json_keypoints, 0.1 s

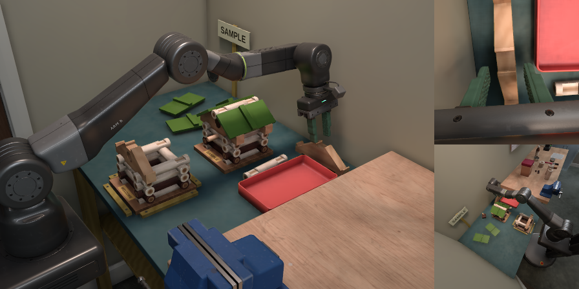R 817 -188 88, 4 -21 -98, -100 3 -5, 42. Base. Camera -93 -884 743, 52 67 -52, 79 -62 -1
{"arm": {"points": [811.5, -163.4, 204.9, 847.8, -189.0, 89.1, 785.4, -187.4, 86.1]}, "base": [0.0, 0.0, 0.000]}

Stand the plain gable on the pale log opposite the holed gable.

{"arm": {"points": [811.9, -163.2, 200.8, 848.2, -188.8, 85.0, 785.8, -187.2, 82.0]}, "base": [0.0, 0.1, 0.000]}
